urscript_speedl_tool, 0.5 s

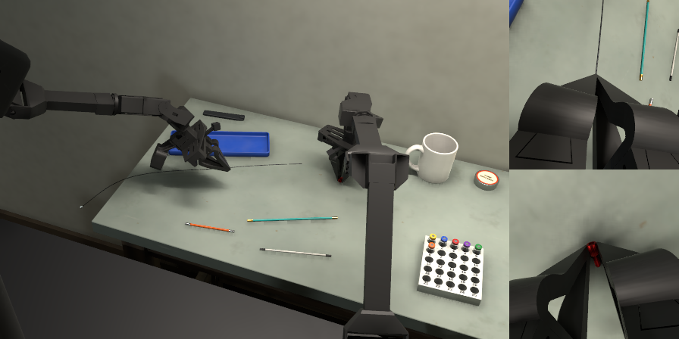R 226 971 1095, -6 100 -8, -78 0 62, 9. L -50 922 1062, 66 74 -10, 5 -18 -98, 0. Camera 984, 1 66 75, 100 -2 0

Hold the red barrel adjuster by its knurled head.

speedl(in_tool([0.007, 0.009, -0.020, 0.00, 0.01, 0.03]), a=5) # right
rq_move(230) # right
speedl(in_tool([0.000, 0.000, 0.000, 0.00, 0.00, 0.00]), a=5) # left
rq_move(255) # left
